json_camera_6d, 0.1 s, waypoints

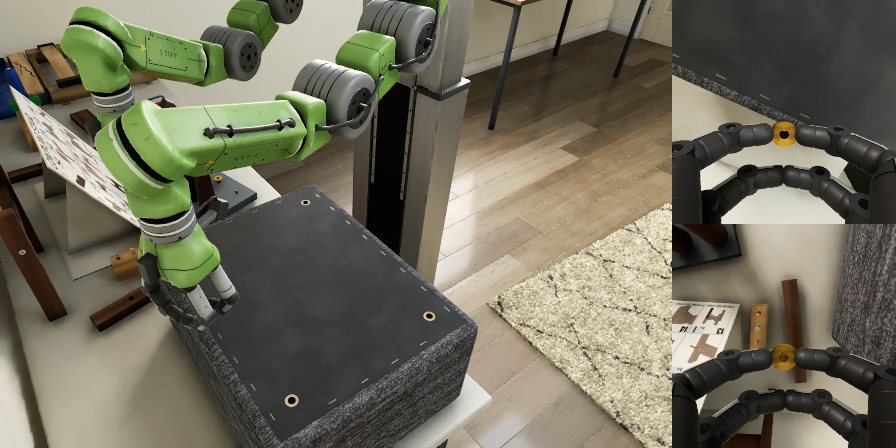R -350 -74 885, 0 77 64, 64 49 -59, 15, tips 18 -15 131, 18 16 130, -18 7 130, -18 -5 130. L -186 118 653, 0 77 64, 86 33 -39, 15, tips 18 15 130, 18 -16 131, -18 -6 130, -18 6 130. Base. Camera 744, 0 -77 -64
{"right": {"position": [-0.350, -0.074, 0.885], "rotation": [0.766, -0.414, 0.492, 0.643, 0.490, -0.589], "gripper": 0.015, "thumb": [0.018, -0.015, 0.131], "index": [0.018, 0.016, 0.130], "middle": [-0.018, 0.007, 0.130], "ring": [-0.018, -0.005, 0.130]}, "left": {"position": [-0.186, 0.118, 0.653], "rotation": [0.509, -0.554, 0.659, 0.861, 0.326, -0.391], "gripper": 0.015, "thumb": [0.018, 0.015, 0.130], "index": [0.018, -0.016, 0.131], "middle": [-0.018, -0.006, 0.130], "ring": [-0.018, 0.006, 0.130]}, "base": [0.000, 0.000, 0.000]}

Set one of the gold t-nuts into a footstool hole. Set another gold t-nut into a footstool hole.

{"right": {"position": [-0.351, -0.077, 0.888], "rotation": [0.767, -0.411, 0.493, 0.642, 0.488, -0.592], "gripper": 0.000, "thumb": [0.018, -0.012, 0.129], "index": [0.018, 0.011, 0.128], "middle": [-0.018, 0.003, 0.127], "ring": [-0.018, -0.001, 0.128]}, "left": {"position": [-0.186, 0.113, 0.654], "rotation": [0.510, -0.550, 0.662, 0.860, 0.325, -0.393], "gripper": 0.000, "thumb": [0.018, 0.011, 0.128], "index": [0.018, -0.010, 0.128], "middle": [-0.018, 0.000, 0.127], "ring": [-0.018, 0.000, 0.127]}, "base": [0.023, 0.063, 0.085]}
